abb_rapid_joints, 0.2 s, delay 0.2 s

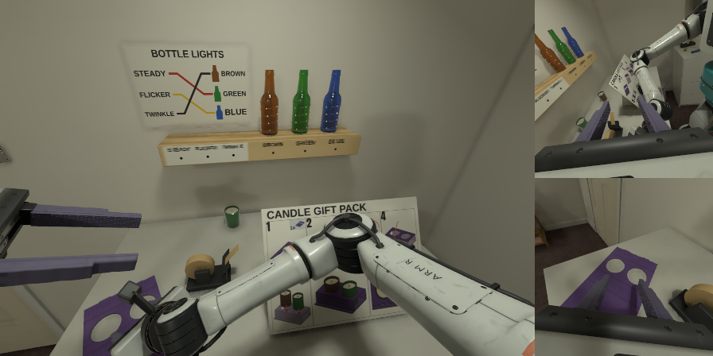R joints 73 9 -102 99 -157 54 75, 494 156 864, 58 51 -64, 64 -77 -3, 65. L joints 45 38 -14 114 -76 83 -37, 430 77 1144, 11 -91 -41, -98 -3 -18, 64. Torso joints 363. Base. Camera 155 -33 1361, 82 -32 -47, -36 -93 0
T_ROB_R: MoveAbsJ [73.3,8.7,-101.9,98.8,-157.3,54.3,75.5], vmax, fine, tool0;
T_ROB_R: g_MoveTo 65.5;
T_ROB_L: MoveAbsJ [45.4,38.4,-14.1,114.2,-75.6,82.6,-37.5], vmax, fine, tool0;
T_ROB_L: g_MoveTo 64.5;
Set_torso [363.1];
Set_base [0.0,0.0,0.0];

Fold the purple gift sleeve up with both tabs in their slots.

T_ROB_R: MoveAbsJ [64.2,21.2,-98.0,107.9,-163.6,41.5,60.5], vmax, fine, tool0;
T_ROB_L: MoveAbsJ [42.9,39.2,-18.7,105.2,-81.4,83.4,-44.7], vmax, fine, tool0;
Set_base [-0.1,0.0,0.0];
